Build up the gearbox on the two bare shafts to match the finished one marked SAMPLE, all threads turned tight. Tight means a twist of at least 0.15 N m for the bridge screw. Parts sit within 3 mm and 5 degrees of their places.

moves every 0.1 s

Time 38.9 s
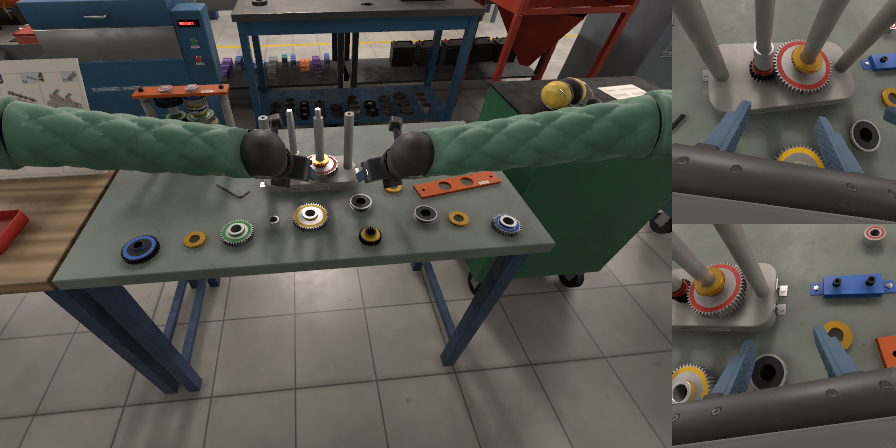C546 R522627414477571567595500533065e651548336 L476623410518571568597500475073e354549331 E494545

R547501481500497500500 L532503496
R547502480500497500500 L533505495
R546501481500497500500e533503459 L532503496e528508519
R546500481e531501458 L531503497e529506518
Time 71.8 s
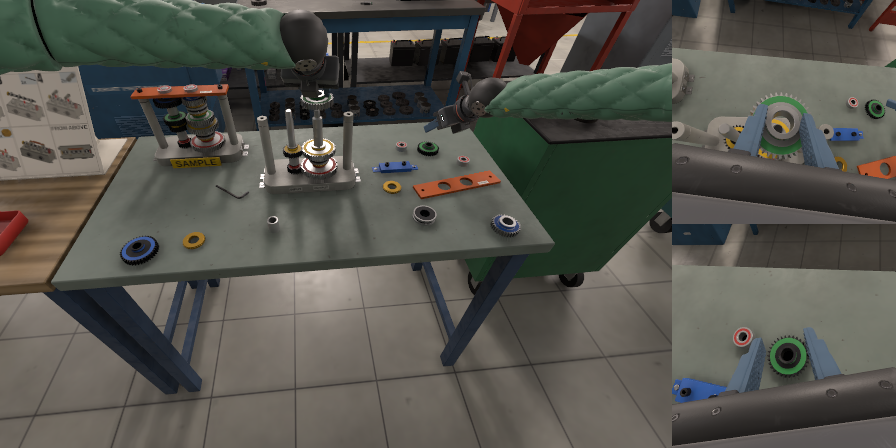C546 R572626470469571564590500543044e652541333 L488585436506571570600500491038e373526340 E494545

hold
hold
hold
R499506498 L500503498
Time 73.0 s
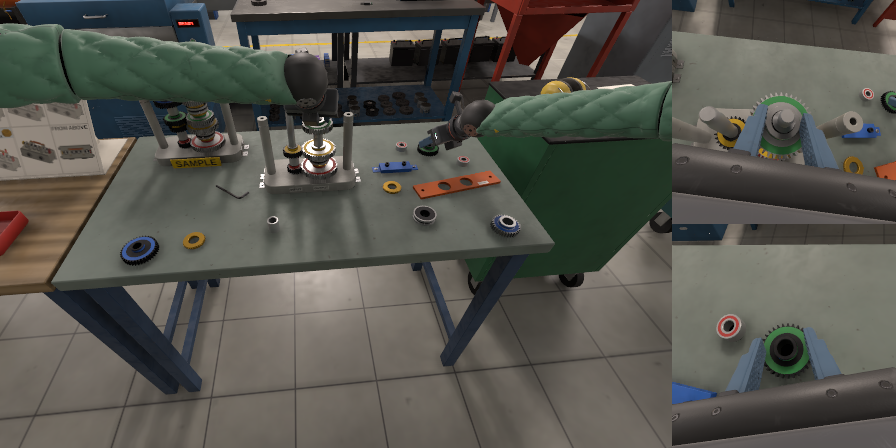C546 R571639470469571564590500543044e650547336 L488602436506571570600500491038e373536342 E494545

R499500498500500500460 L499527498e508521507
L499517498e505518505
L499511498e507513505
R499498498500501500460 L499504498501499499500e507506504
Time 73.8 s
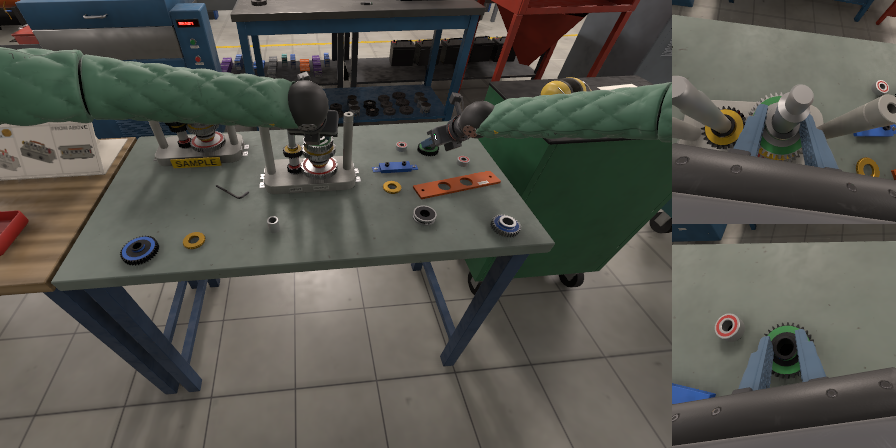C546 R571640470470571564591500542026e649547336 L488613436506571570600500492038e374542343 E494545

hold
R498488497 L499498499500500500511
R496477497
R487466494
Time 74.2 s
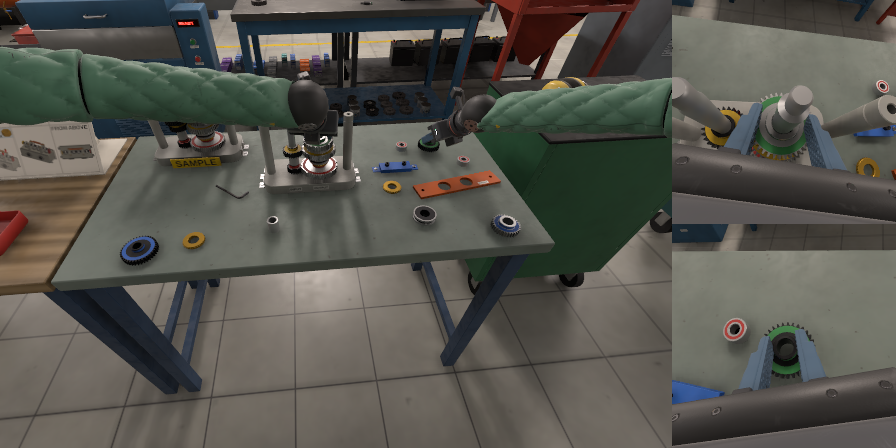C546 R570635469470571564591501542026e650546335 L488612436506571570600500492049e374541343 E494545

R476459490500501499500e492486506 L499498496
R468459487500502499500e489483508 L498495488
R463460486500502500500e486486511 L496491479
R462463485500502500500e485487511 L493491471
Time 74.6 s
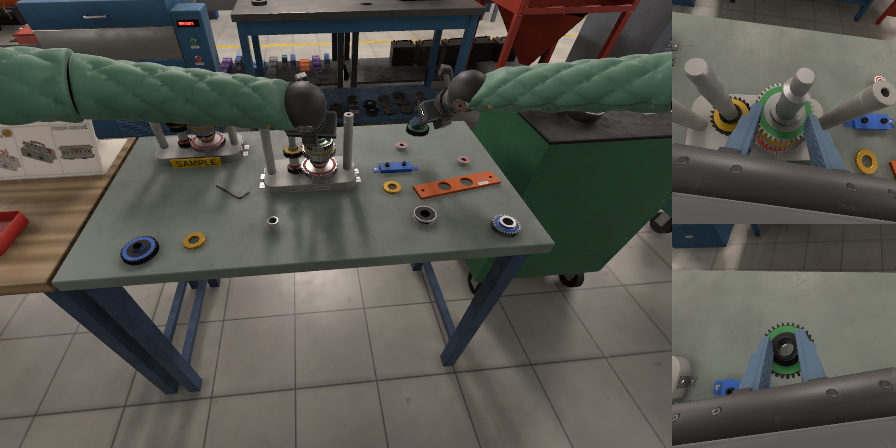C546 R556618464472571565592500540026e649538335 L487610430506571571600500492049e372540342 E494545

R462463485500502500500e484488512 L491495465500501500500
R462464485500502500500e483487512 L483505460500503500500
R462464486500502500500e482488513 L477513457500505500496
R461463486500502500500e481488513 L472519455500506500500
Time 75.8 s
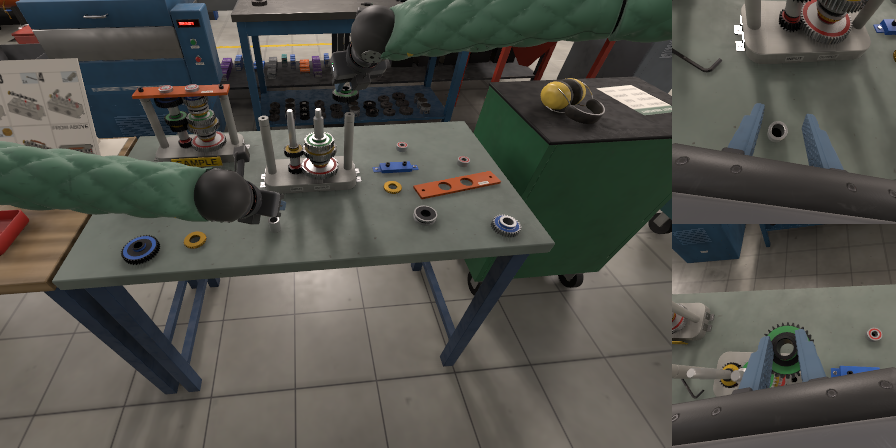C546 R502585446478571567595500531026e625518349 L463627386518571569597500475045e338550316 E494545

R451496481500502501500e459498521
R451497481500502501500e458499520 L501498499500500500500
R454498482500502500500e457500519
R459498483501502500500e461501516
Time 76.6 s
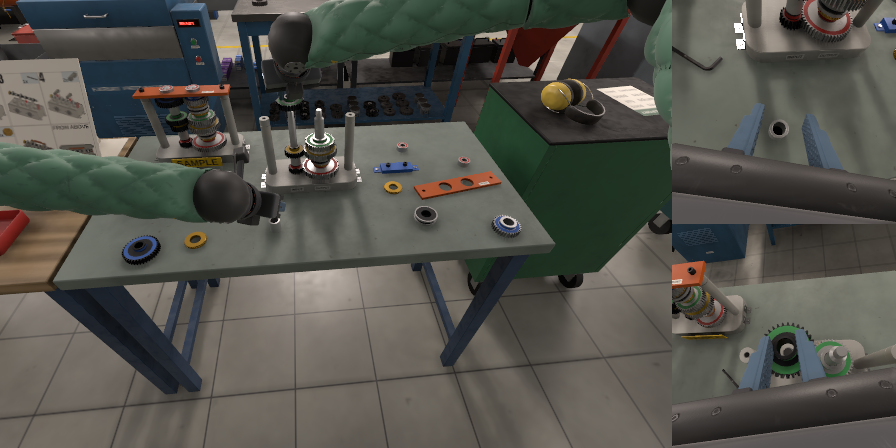C546 R472586435482571568596500527026e600515360 L463627386518571568597500475045e338549315 E494545

R499498498
hold
hold
L500499499
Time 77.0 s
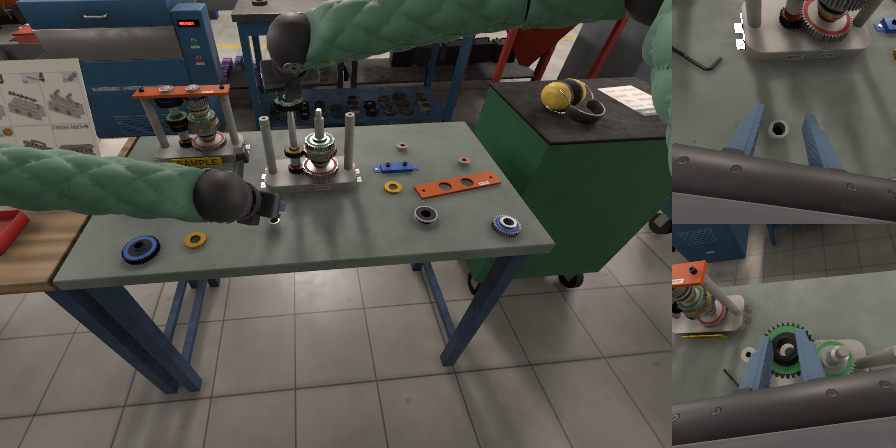C546 R471585435481571568596500527026e599515360 L463627386518571568597500475045e338549315 E494545

hold
R503498499
R504498499 L502499500
hold
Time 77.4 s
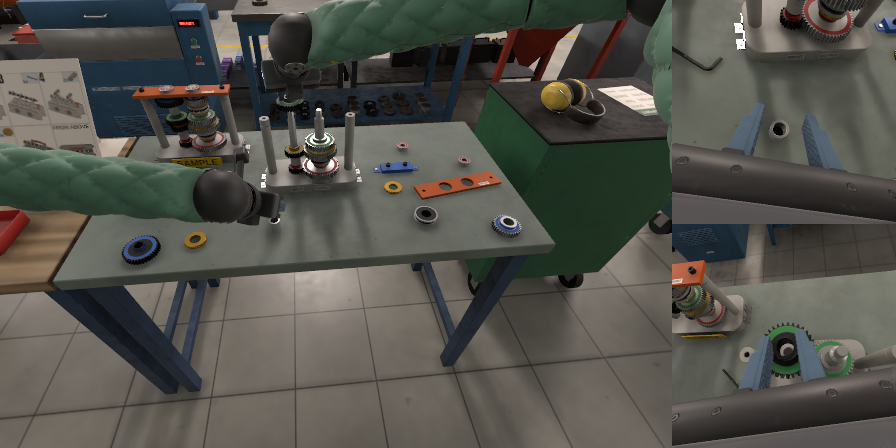C546 R472586435481571568596500527026e600515360 L463627386518571568597500475045e338550315 E494545

R502497499
hold
hold
R501504499
R500510499
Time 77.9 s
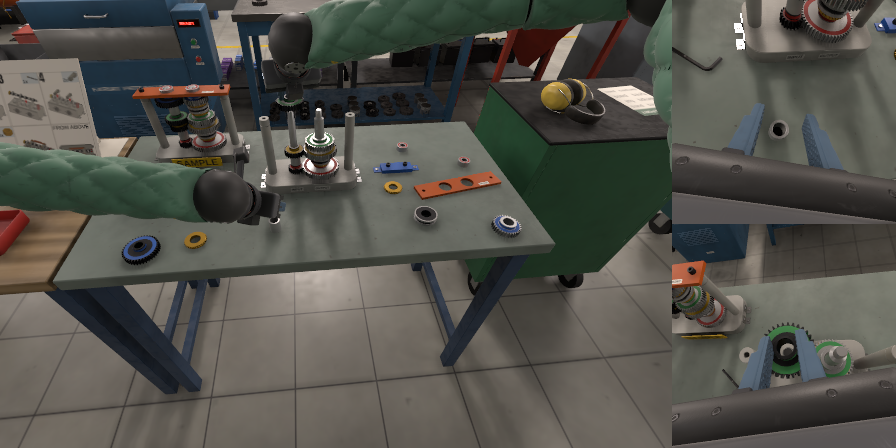C546 R472586435481571568596500527026e600516360 L463627386518571568597500475045e338550315 E494545

R501515499
R501515499e494512505
R501516499e494512505
R501516498e494515506
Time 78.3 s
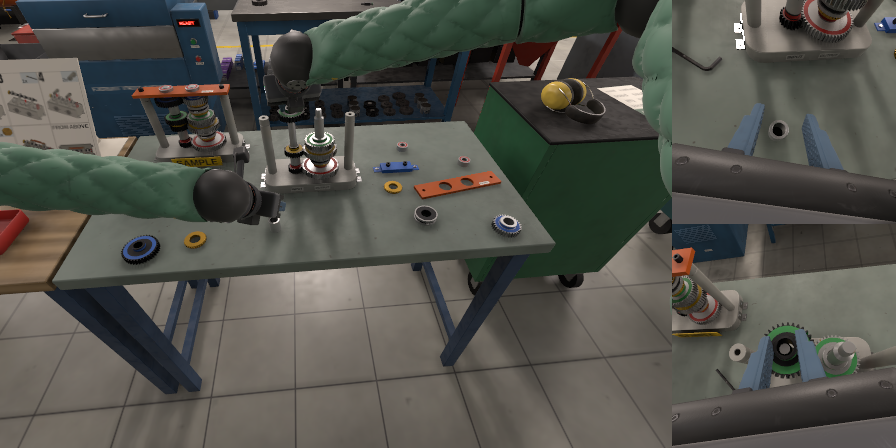C546 R472594435481571568596500527026e599519361 L463627386518571568597500475045e338549315 E494545

R501524498e494520507
R502532499e492524508
R502533499e492525508
R502526499e492521507
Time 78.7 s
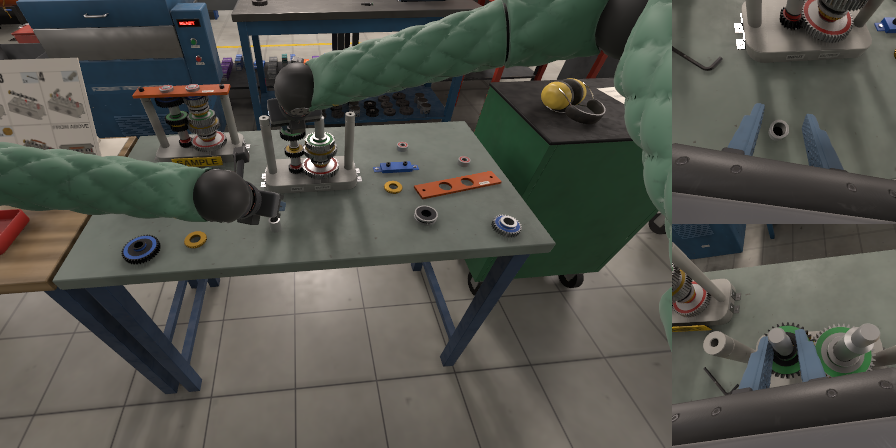C546 R472606435481571568596500527026e598526364 L463627386518571568597500475045e338549315 E494545

R502518498e494516505
R502510498e494512504
R502504499e494508503
Re495504502
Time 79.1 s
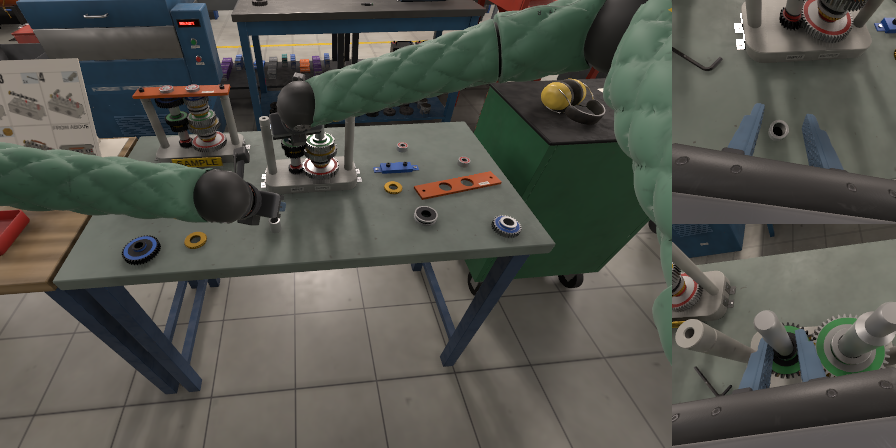C546 R472613435481571568596500527026e597530365 L463627386518571568597500475045e338550315 E494545

R502499499
hold
R502500499500500500511
hold
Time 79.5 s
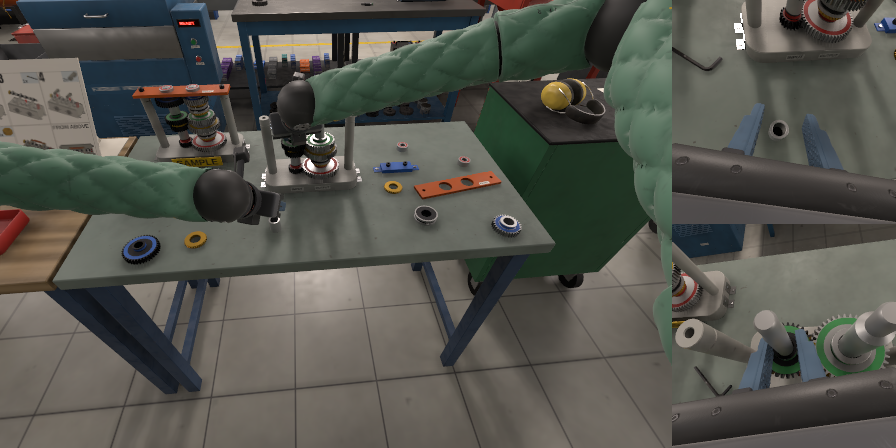C546 R472612435481571568596500527026e597530365 L463627386518571568597500475045e338549315 E494545

hold
R501499499
R501499497
R503495490
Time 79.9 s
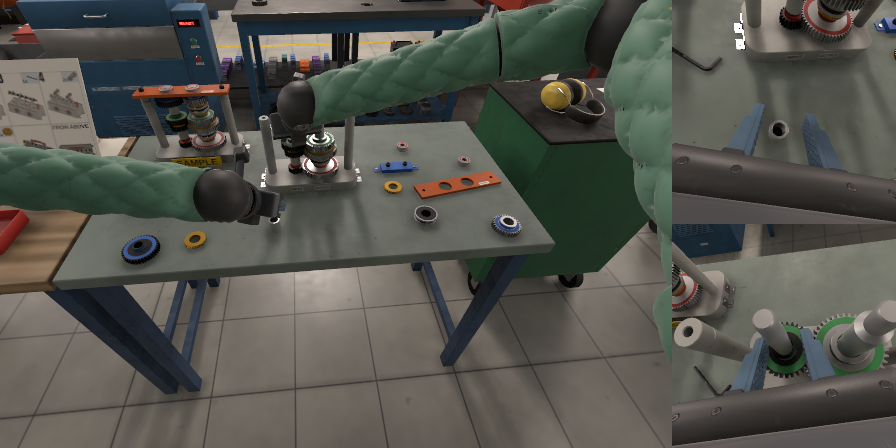C546 R472612434481571568596500527037e597530365 L463627386518571568597500475045e338549315 E494545

R507491482
R513488477e511497496
R521488477e518495493
R534492484e529497489
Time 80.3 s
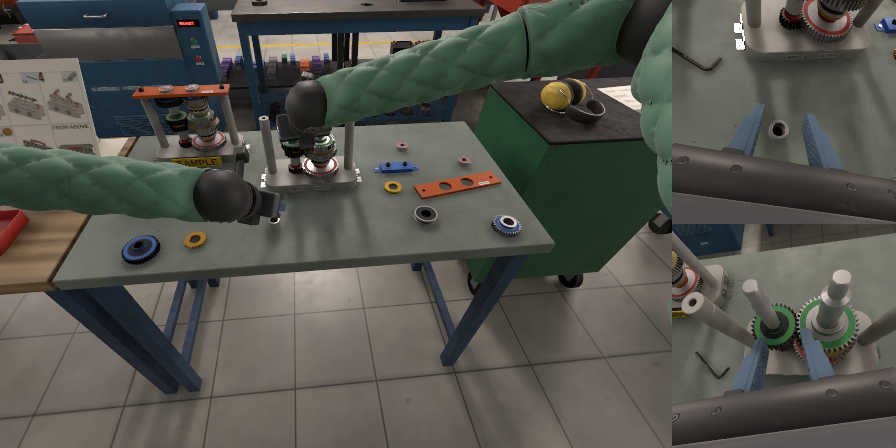C546 R477609426481571568596500527037e604527362 L463627386518571568597500475045e338550315 E494545

R546498493500500500528e537503486
R550506498e539508485
R550511499e538511484
R549515499e537512483
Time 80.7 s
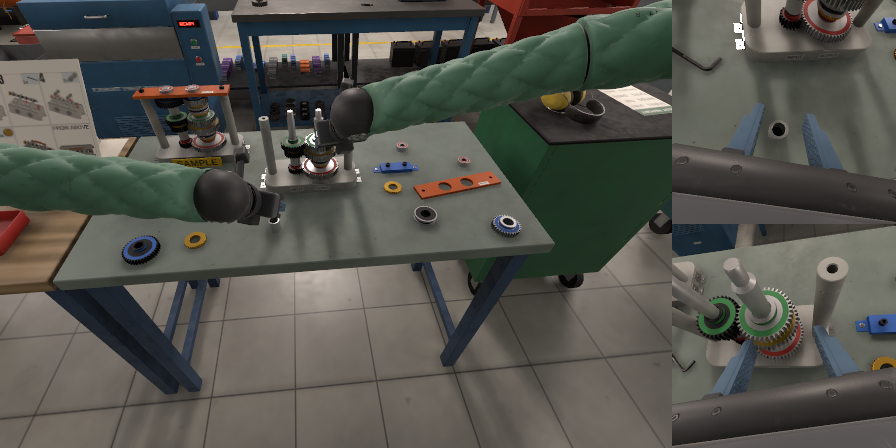C546 R500612425481571568596500527065e622528354 L463627386518571568597500475045e338550315 E494545

R548517498e534514483
R548518499e534516482
R547521498e532518482
R546521499e529517482
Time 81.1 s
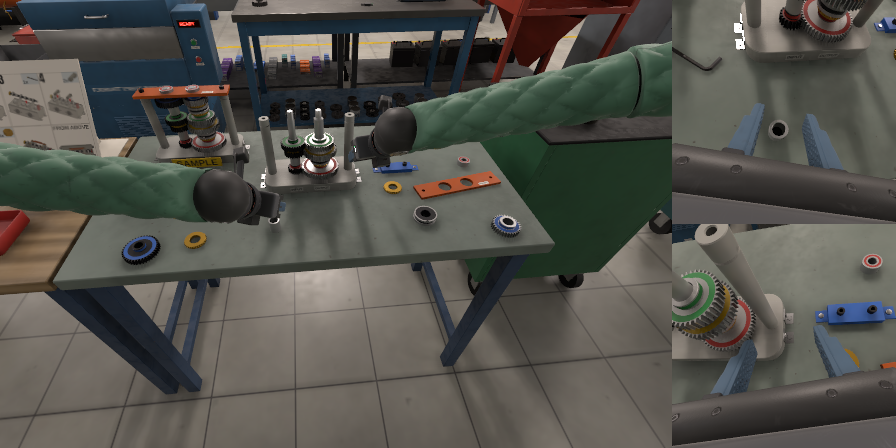C546 R520621424481571568596500527065e638534345 L463627386518571568597500475045e338550316 E494545

R544519499e526514482
R540518499e523512483
R532514499e517511487
R523509498e510508492
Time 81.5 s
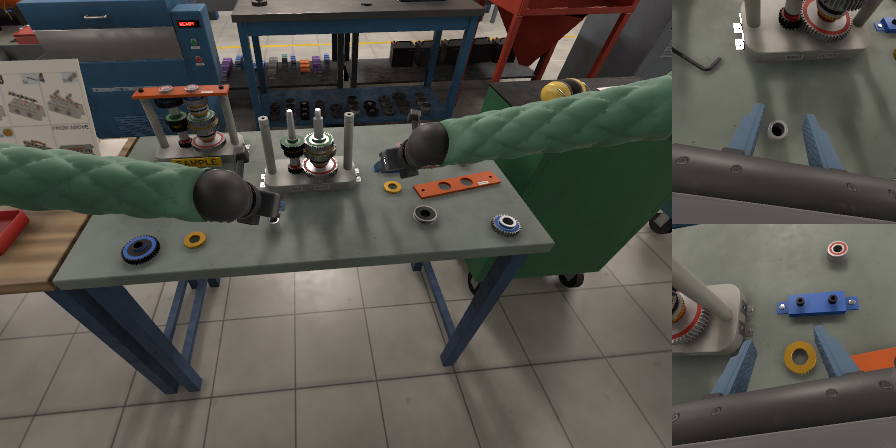C546 R536629424481571568596500527065e650539336 L463627386518571568597500475045e337550316 E494545

R514505498
R507502499
hold
hold
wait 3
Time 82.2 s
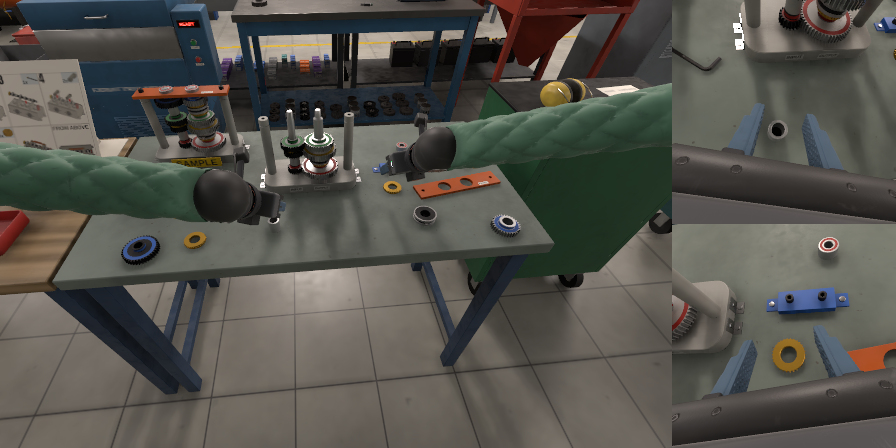C546 R539630424481571568596500527065e652540334 L463627386518571568597500475045e337550316 E494545

R498498499
hold
hold
hold
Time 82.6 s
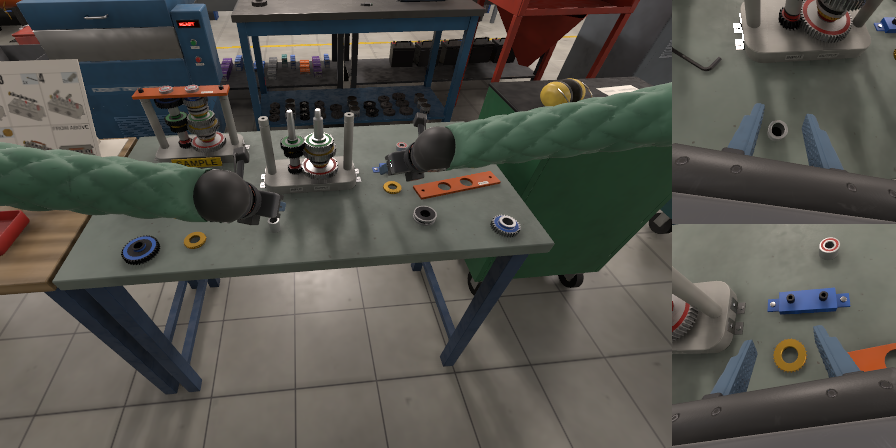C546 R538630424481571568596500527065e652540334 L463627386518571568597500475045e337550316 E494545

R499506499
R498514499
R498520499e491512510 L500499499
R498522499e489513511
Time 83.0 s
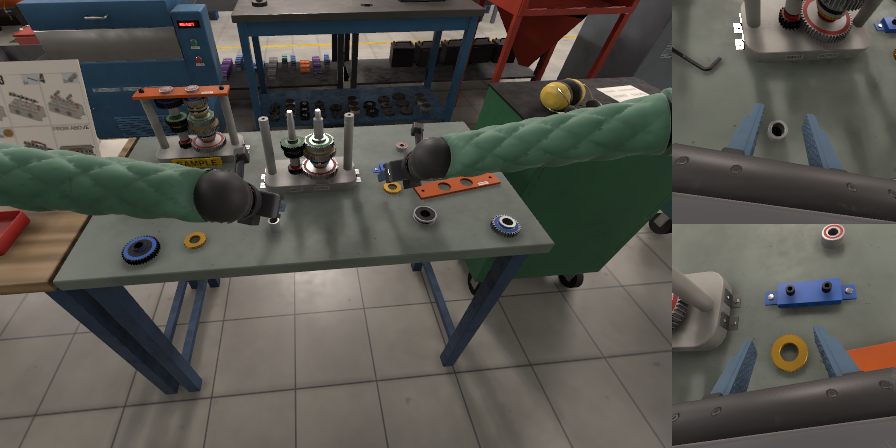C546 R538637425481571568596500527065e651544336 L463627386518571568597500475045e338550316 E494545

R499520499e491513509
R500516498
R500509499
R500505499
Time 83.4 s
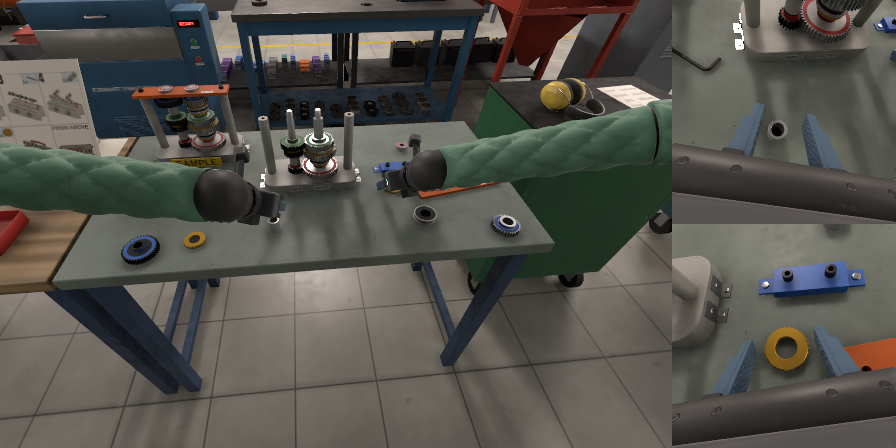C546 R538643424481571568596500527065e650547337 L463627386518571568597500475045e338550316 E494545

hold
hold
R499499499500501500460
R499499499500501500460
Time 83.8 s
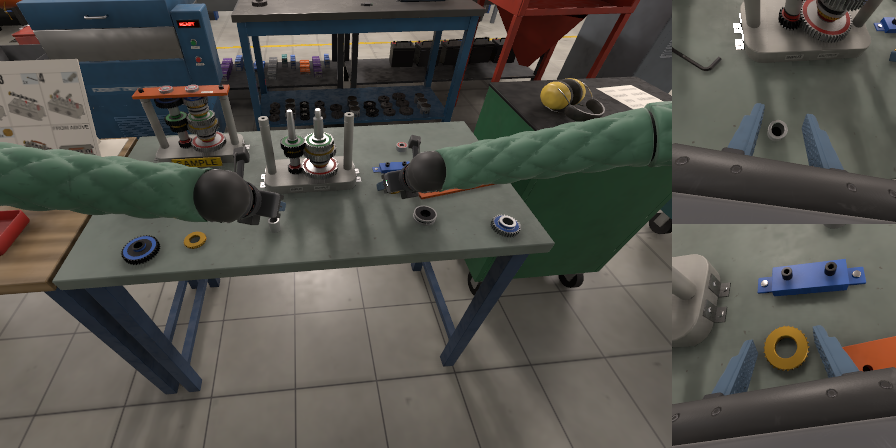C546 R537644425482571568597500526054e650548337 L463627386518571568597500475045e338550316 E494545

R499499499500500500460
R500499499500499500460
R500499499500500500490
R500499499500500500490
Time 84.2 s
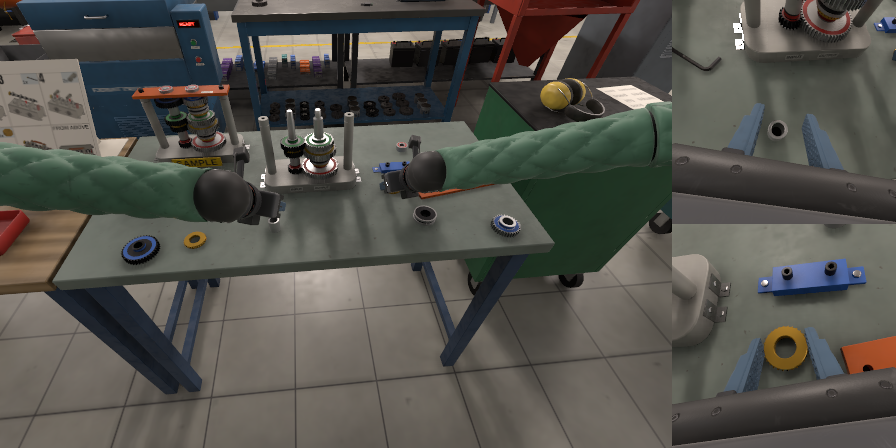C546 R538644424481571568596500526047e650548337 L463627386518571568597500475045e338550316 E494545

R499499499500500500490
hold
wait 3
R499489499
R497478499e497488502
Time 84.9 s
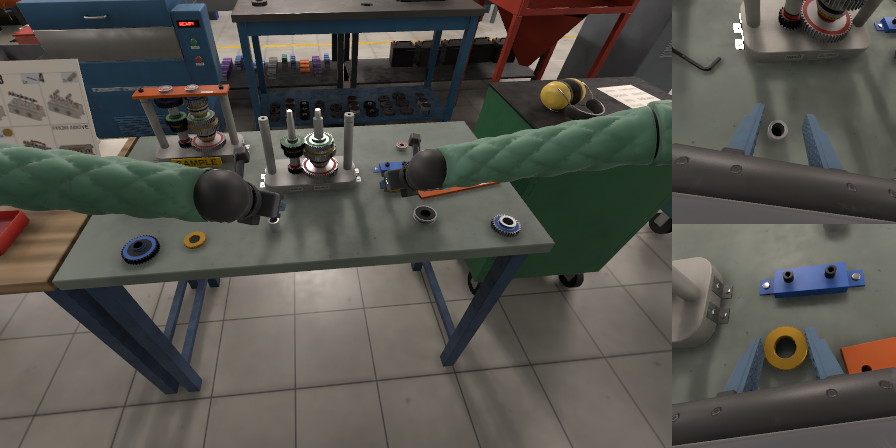C546 R537641424481571568597500526047e650548337 L463627386518571568597500475045e337550315 E494545

R490466499e491480506
R481459499e486478510
R472455499e480476514
R468458499e477480516
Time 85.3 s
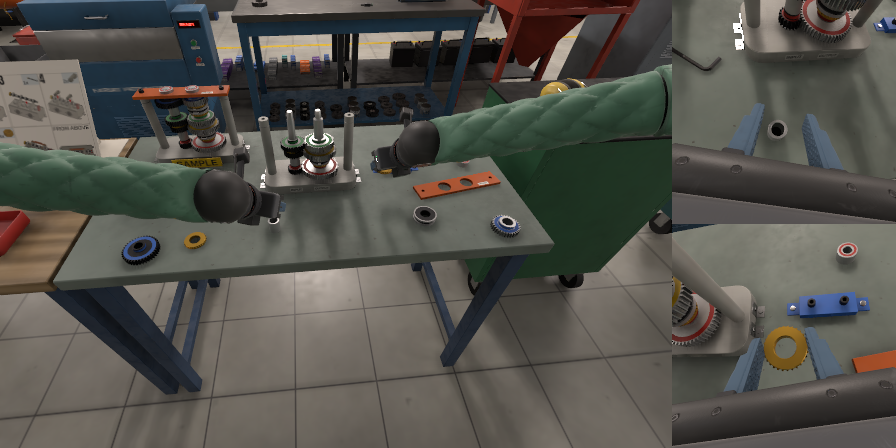C546 R530627424481571568596500526047e646538339 L463627386518571568597500475045e337550316 E494545

R467458500e475479516
R466457499e473476516
R467458498
R467457499
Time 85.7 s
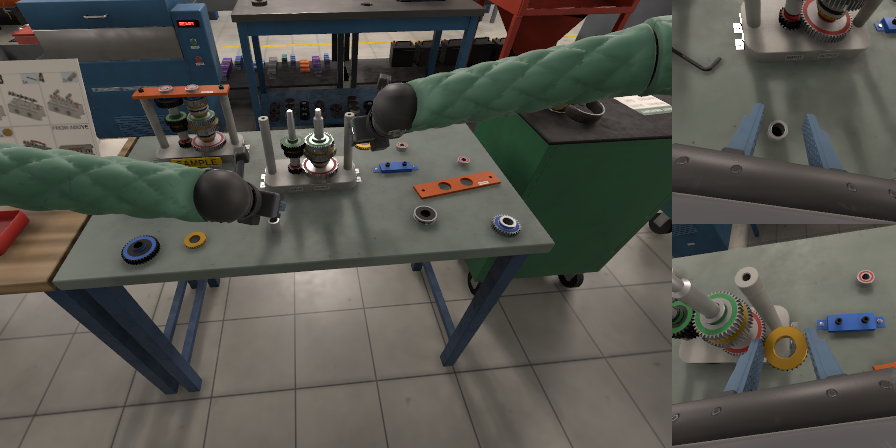C546 R514607424481571568596500526047e638527344 L463627386518571568597500475045e338550315 E494545

R466458501e472479514
R465461503e468478515
R464465508e465482516
R464471513e463487517
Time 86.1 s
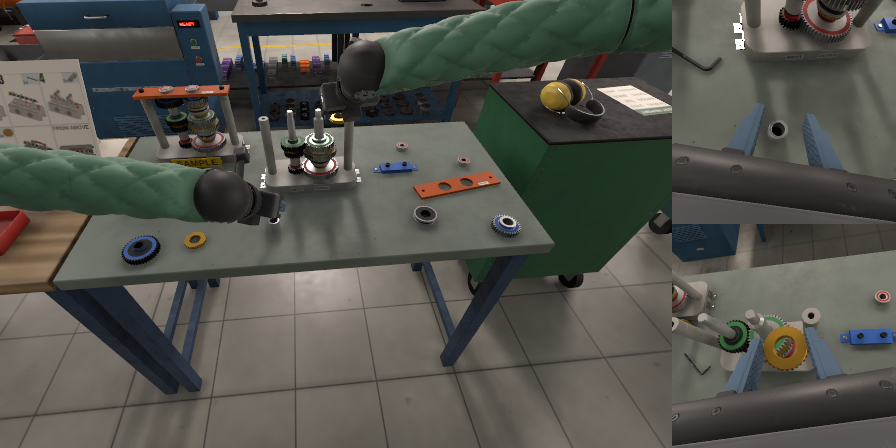C546 R499592428481571568597500526047e626518349 L463627386518571568597500475045e338550316 E494545

R468481518e465494517
R474490520e468500516
R484498516
R491500511
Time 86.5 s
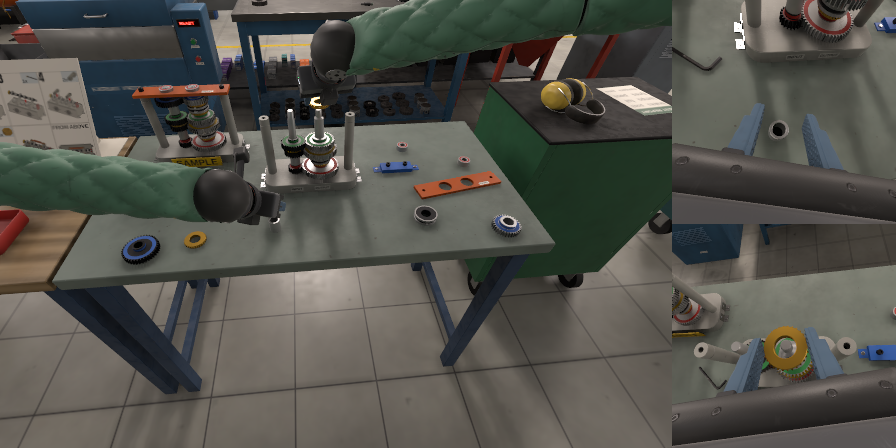C546 R489588435482571568596500526047e614515354 L463627386518571568597500475045e338550315 E494545

R497499505
hold
hold
hold
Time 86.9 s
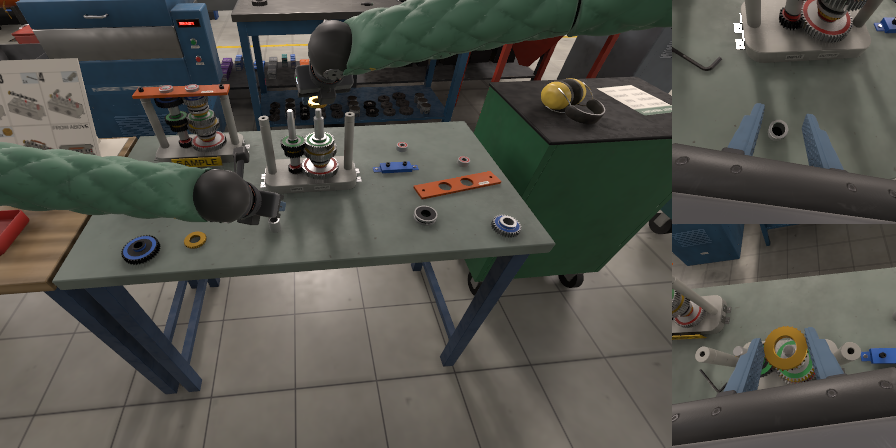C546 R488588436481571568596500526047e613515355 L463627386518571568597500475045e338550315 E494545

R501499499
hold
R502499499
R503499499
hold
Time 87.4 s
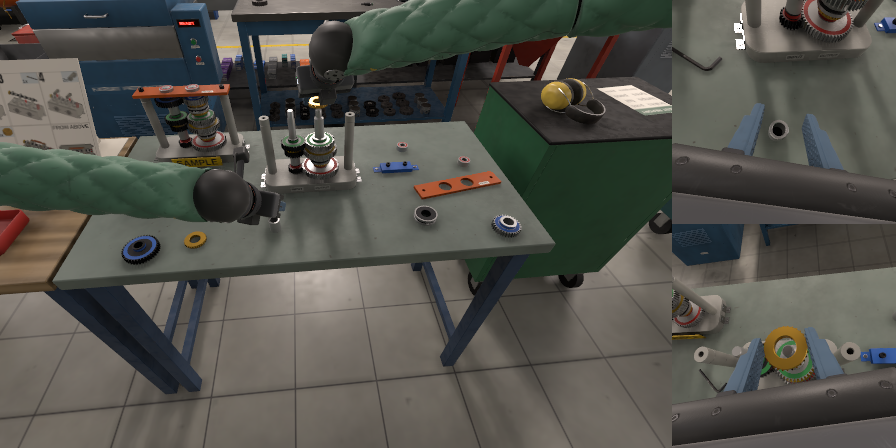C546 R489589436481571568596500526047e613516355 L463627386518571568597500475045e338550315 E494545

hold
R501499499
hold
R501500499 L501501499
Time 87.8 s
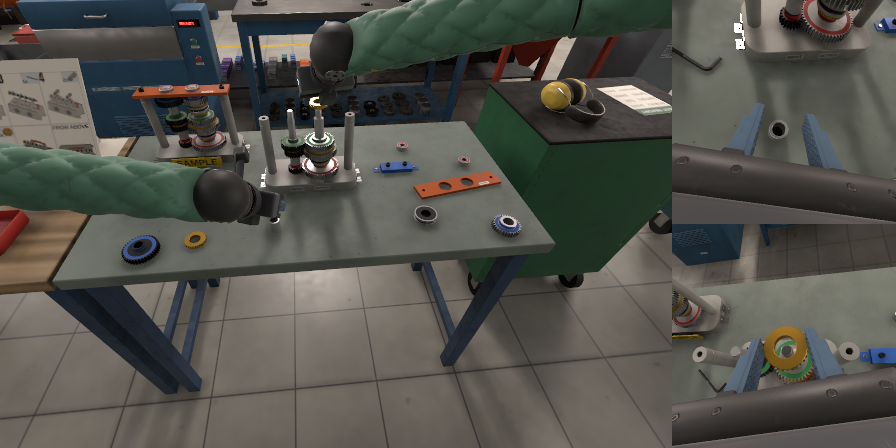C546 R489589436481571568596500526047e613516355 L463627386518571568597500475045e338550315 E494545

R501506499 L501508499
R501512499 L501515499
R500516499e493512507 L501519499
R500518499e492512507 L501520499
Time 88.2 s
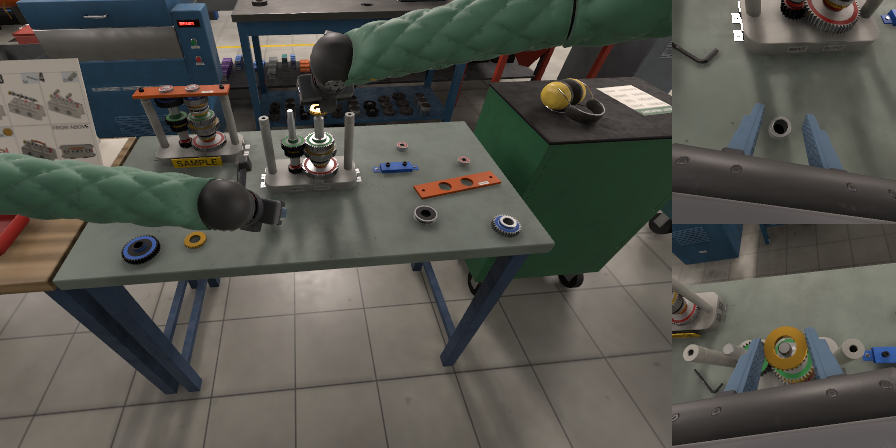C546 R489594437481571568597500526047e613519356 L463633386518571568597500475045e338554316 E494545

R501518499e493515507 L501518499
R501522498e494518507 L501514499
R502526499e493520508 L501509499
R502525499e492520508 L502505499500500500460
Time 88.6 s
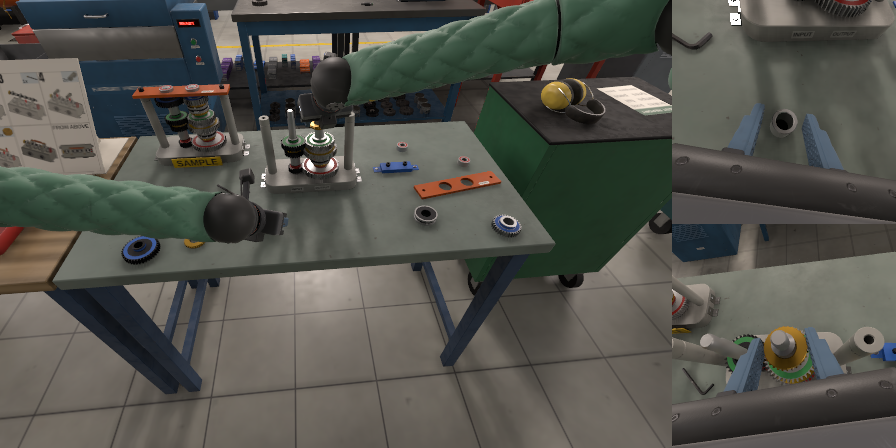C546 R489604437481571568596500526047e612524358 L463640386518571568597500475045e339558317 E494545

R502519499e495516506 L502501499500500500460
R501511499 L501499499500500500460
R502504499 L501498499500500500464
hold
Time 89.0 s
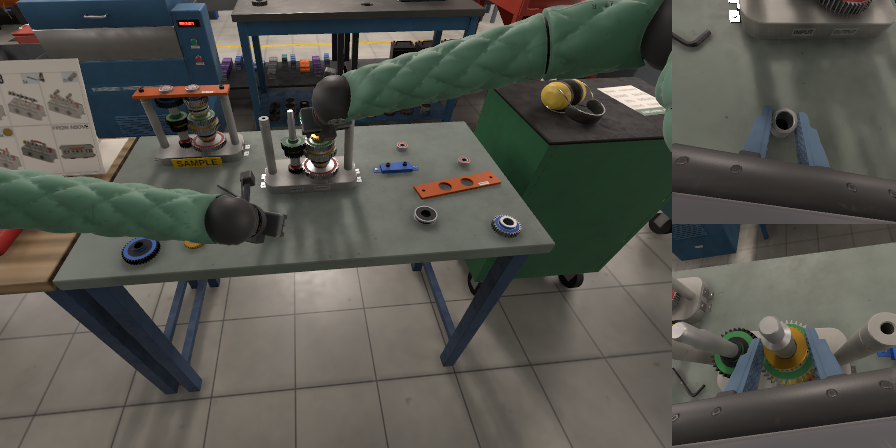C546 R489611436481570568596500526047e611528359 L463641386518571568597500475026e339559317 E494545

R502500499
hold
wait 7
R501500499499500500512 L502491499
L502484500
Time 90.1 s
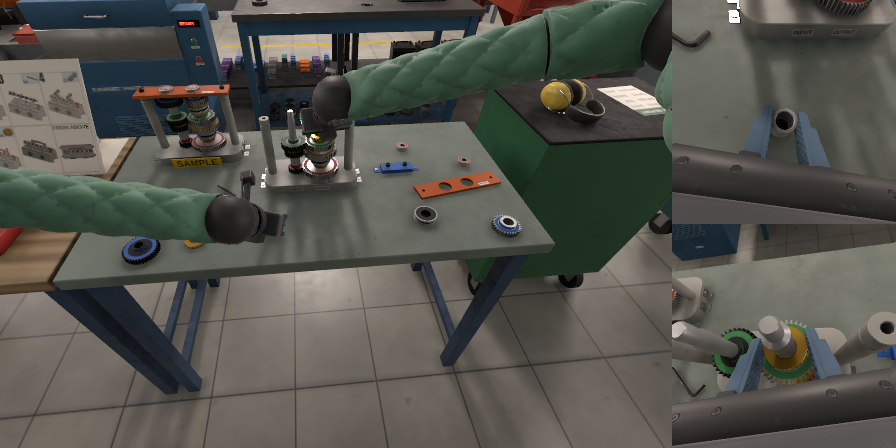C546 R489611437481570568596500526047e611528359 L464640386518571568597500475026e339558317 E494545

L502476503e502484503
R502498498 L502470508500499500500e504481504
R504494489 L504465515500498500500e507480507
R507491480 L505465521500498501500e510479510
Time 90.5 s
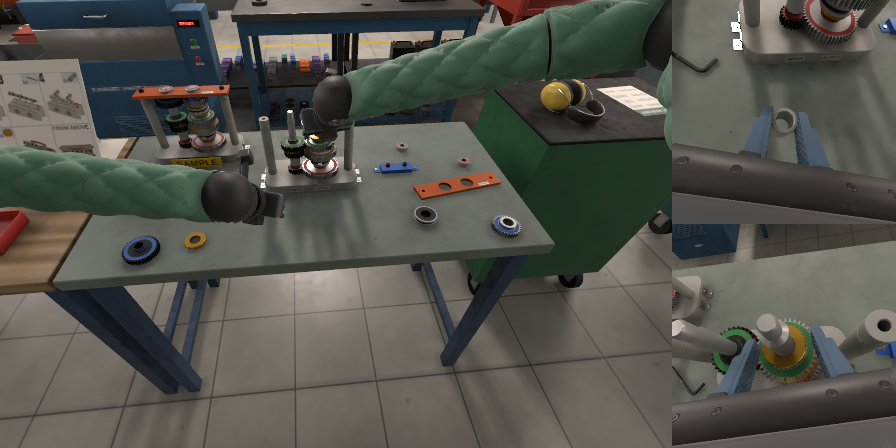C546 R489610435481571568596500526059e612527358 L465628390517571568597499476026e340551317 E494545

R514491474 L505467523501497501500e512482511
R521493470500499500500 L505466526501497500500e513483511
R533502472500498500500 L506467525500497500500e513483511
R542511475500496500514e539510481 L506466525500497500500e514482511
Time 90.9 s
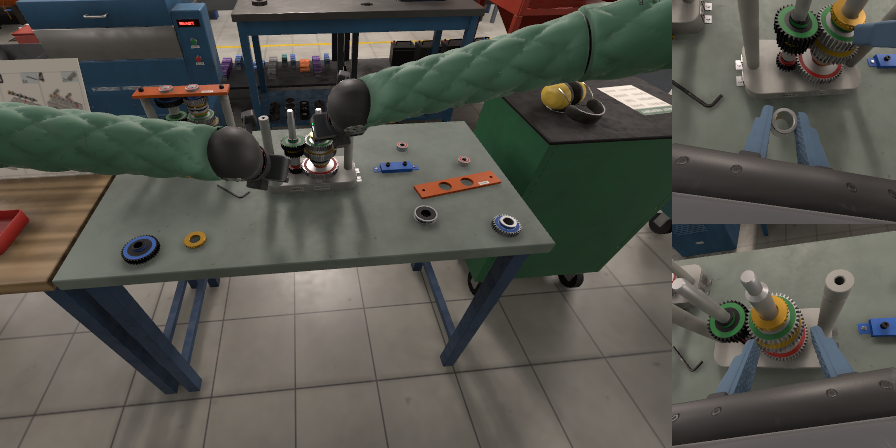C546 R498608424480571568596500528059e623526353 L466614401514571569598500480026e344541321 E494545

R548516476500496500500e543513477 L506466525500497500500e514483511
R547515477500496500500e542514475 L505467525500497500500e514485510
R547517476500496500500e542515472 L504467525501497500500e515486511
R546516477500497500500e541515470 L504468525501497500500e515486511
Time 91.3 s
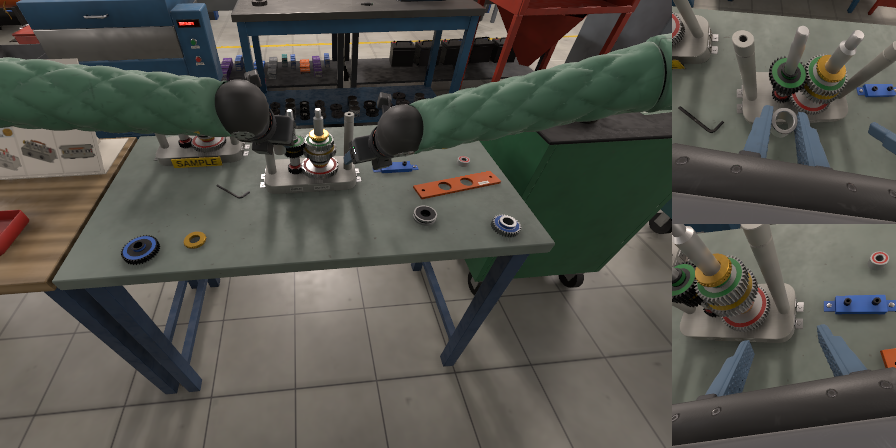C546 R518616414476571567594500534073e643531340 L468601412511571570599500485026e349533324 E494545

R547515477500497500500e541515467 L505467526500497500500
R547516476500496500500 L504470527500497500500
R545516477500496500500e540527461 L504474527501497500500
R543515478500497500500e537528460 L504479526500497500500
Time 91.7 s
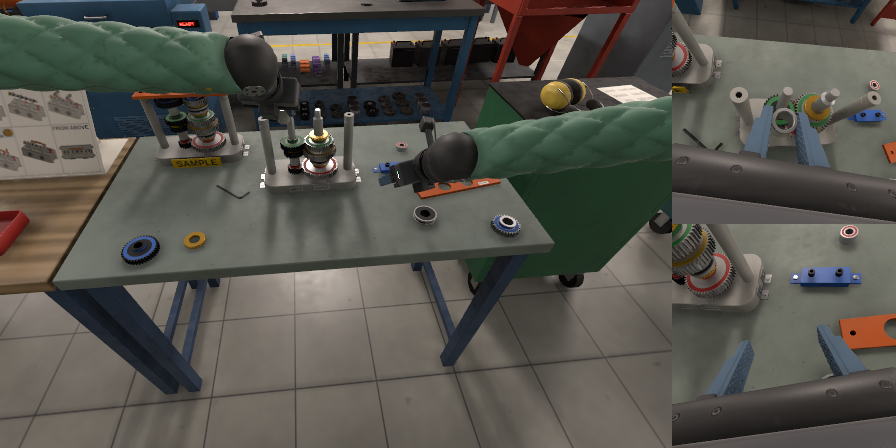C546 R538623404472570565592500539073e663540323 L470588425508571570599500489026e355527329 E494545

R539513480500497500500e531522462 L503487524500498500500
R533511483500497500500e525521466 L502493521501498500500
R523508488500498499500e516517477 L500499514
R515504491 L500501509
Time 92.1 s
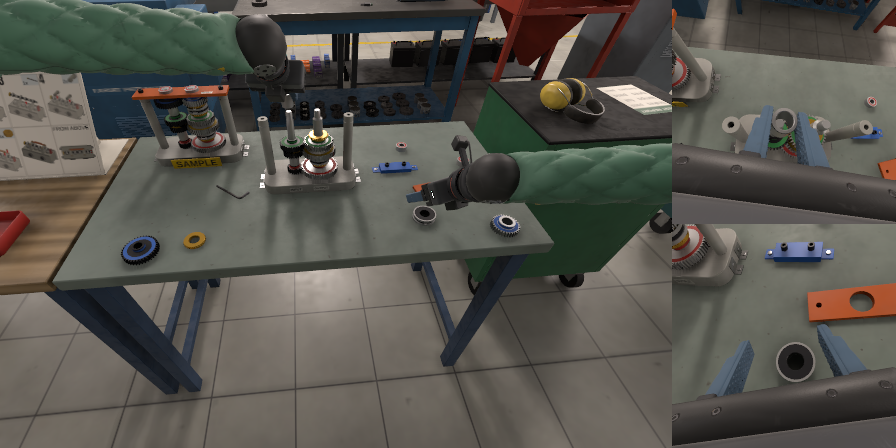C546 R552629397470570564591500542073e674548307 L471585434506571571600500492026e359526332 E494545

R506501495500499500500 L499501504
hold
hold
R500498499
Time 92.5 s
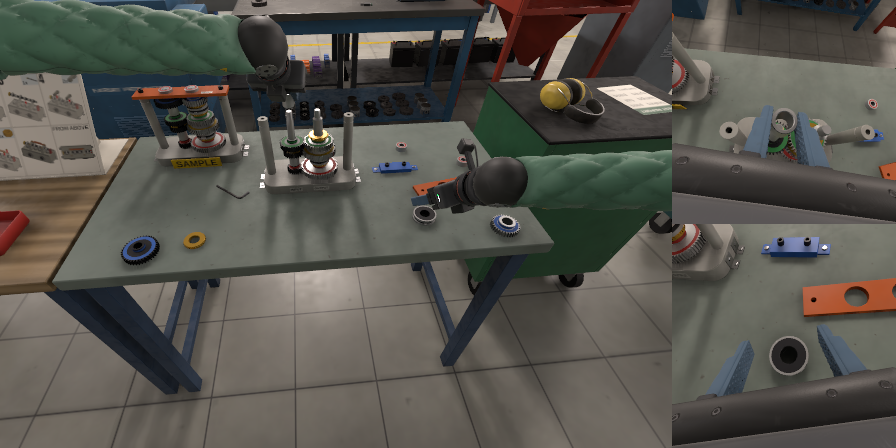C546 R554630396469571564590500543073e676549304 L471586435506570571600500492026e360526333 E494545

hold
hold
R498498499 L498498498
R497497498 L497498498
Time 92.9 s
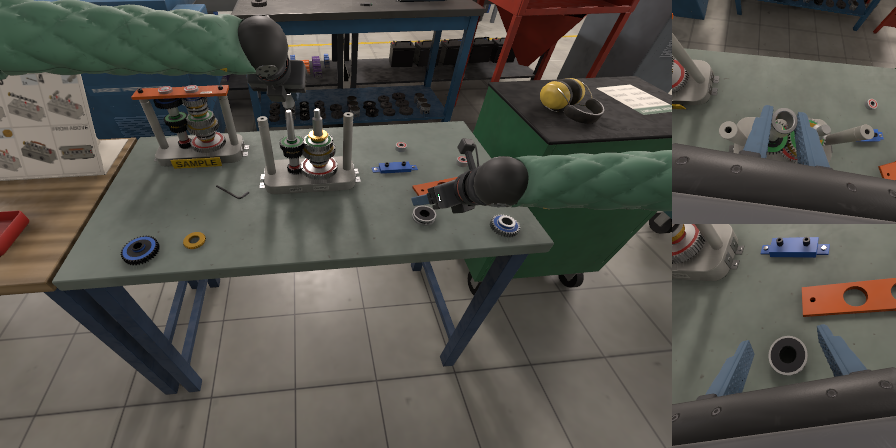C546 R554629396469570564590500543073e676549304 L471586435506570571600500492026e360526333 E494545

hold
hold
R499499499
hold
R499501499 L499501499
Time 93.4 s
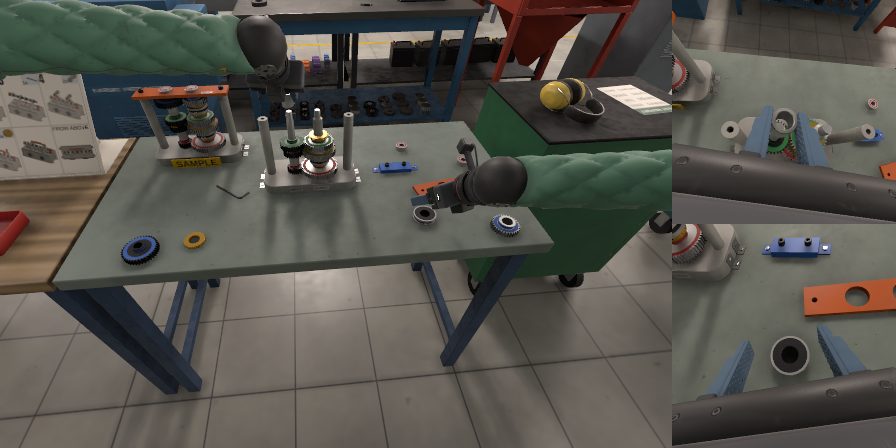C546 R554629396469571564590500543073e676549304 L471586435506570571600500492026e360526332 E494545

R499508499 L499507499
R499515499 L499513499
R498520499 L499515499
R498521498e493507512 L499517499e505511506
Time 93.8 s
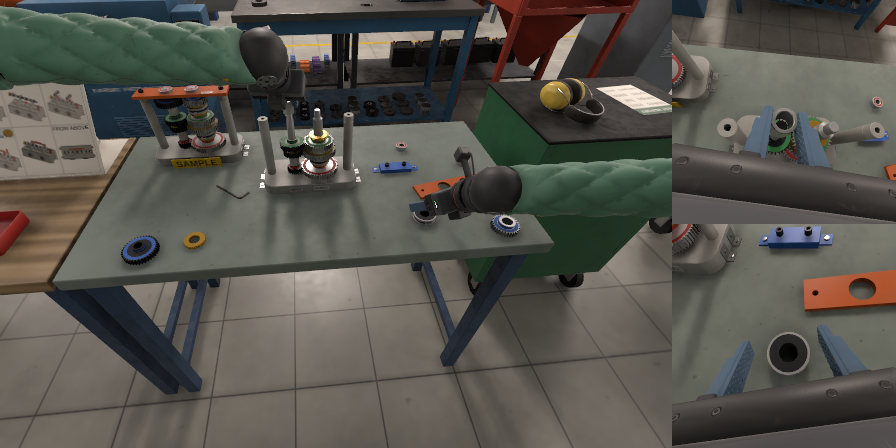C546 R554636396469571564590500543073e675552306 L471591435506570571600500492026e360530333 E494545

R499518498 L500520499e505511506
R500513499 L500522498
R500509499 L499526499
R499504499500500500460 L499525499500500500500
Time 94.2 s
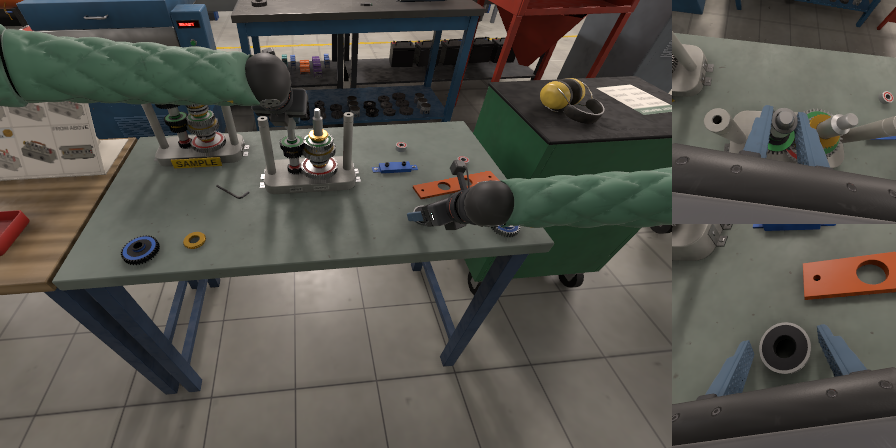C546 R554642396469571564590500543073e674554308 L471602435506570571600500492026e360535335 E494545

R499500499500500500460 L499519499
R499498499500500500460 L499510499e506506505
R499498498500500500460 L499504498e505503504
R500498498500500500490
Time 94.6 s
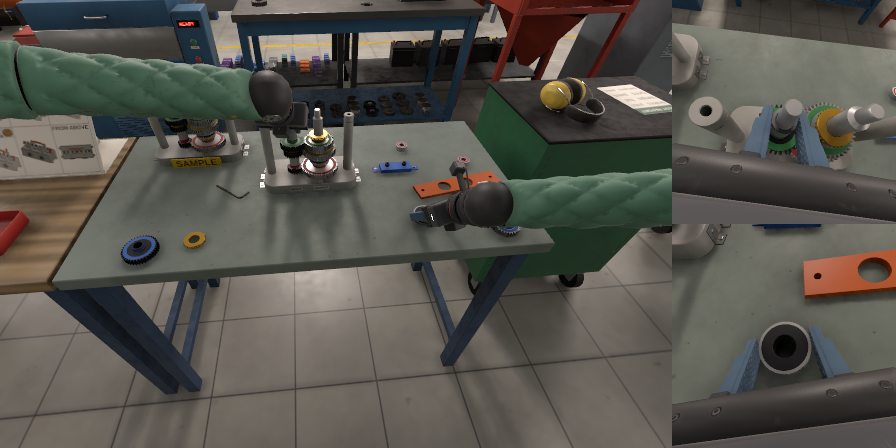C546 R554643396469571564590500543055e674555308 L471607435506571571600500492026e361537335 E494545

R499498499500500500490 L499499499
R499498500500500500490
hold
hold
